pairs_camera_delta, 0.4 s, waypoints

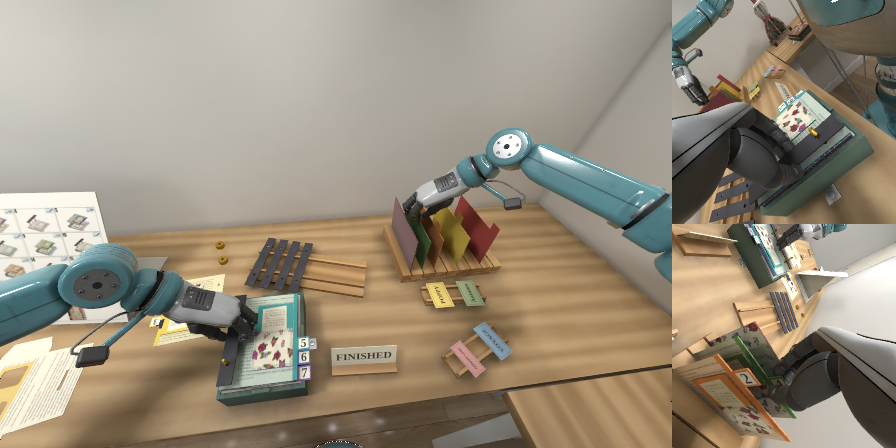R 209 -23 590, -3 44 90, -99 10 -8, 12, tips 15 33 124, 21 61 125, 4 61 125. L -191 204 441, 3 72 69, -99 10 -6, 20, tips 15 -28 125, 21 -63 126, 4 -63 126. Base. Head -7 44. Camera 550, 0 -72 -69

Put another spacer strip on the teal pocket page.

R: position x=+0 y=+0 z=+0 thumb thumb_x=+0 thumb_y=+0 thumb_z=+0 index index_x=+0 index_y=+0 index_z=-1 middle middle_x=+0 middle_y=+0 middle_z=+0 | L: position x=+0 y=+3 z=+3 grip=-15 thumb thumb_x=+0 thumb_y=-7 thumb_z=-2 index index_x=+0 index_y=+5 index_z=-1 middle middle_x=+0 middle_y=+2 middle_z=-1 | base forward=+0 left=+0 turn_left=+0.0
